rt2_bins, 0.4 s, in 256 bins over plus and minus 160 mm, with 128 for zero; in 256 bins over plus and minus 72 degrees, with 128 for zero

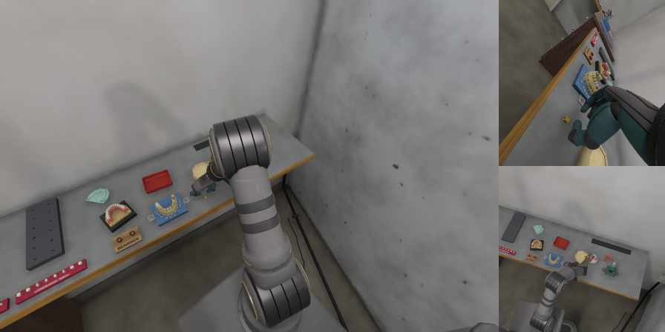R 468 -61 31, 26 -9 -96, 32 95 0, 10, tips 14 24 90, 15 55 91, 5 37 62. Base. Head -39 48. Camera 1 109 688, 52 -43 -74, -63 -78 0

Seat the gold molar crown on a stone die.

0 127 127 114 128 128 129 224 128 128 128 128 128 128 128 128 128 128 128 128 128 128
